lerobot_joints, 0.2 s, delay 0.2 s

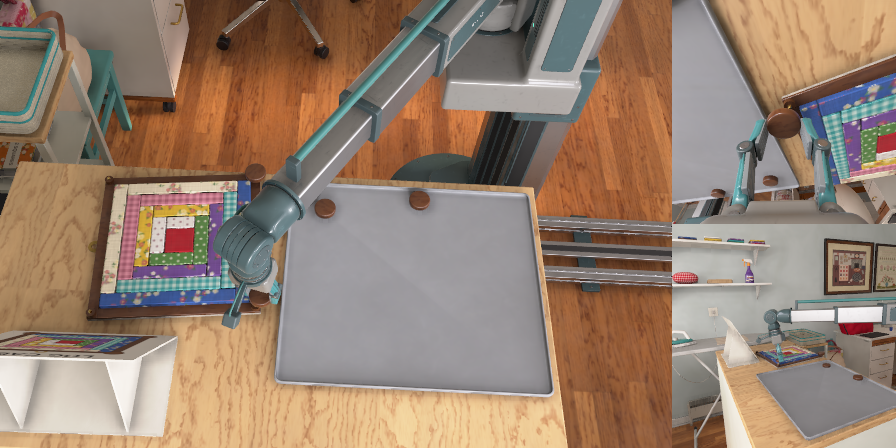R joints -57 90 190 190 -3 -98 -18, 498 669 60, -4 -15 -99, 97 -26 0, 42. Torso joints 660. Camera 373 1256 1220, -1 -54 -84, -100 -3 3
{"j1.pos": -57.0, "j2.pos": 89.7, "j3.pos": 189.8, "j4.pos": 189.9, "j5.pos": -2.8, "j6.pos": -98.5, "j7.pos": -18.1, "grip.pos": 44, "t1.pos": 659.8}

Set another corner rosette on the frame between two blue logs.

{"j1.pos": -56.6, "j2.pos": 89.7, "j3.pos": 195.4, "j4.pos": 195.5, "j5.pos": -2.9, "j6.pos": -98.3, "j7.pos": -18.5, "grip.pos": 34, "t1.pos": 659.8}
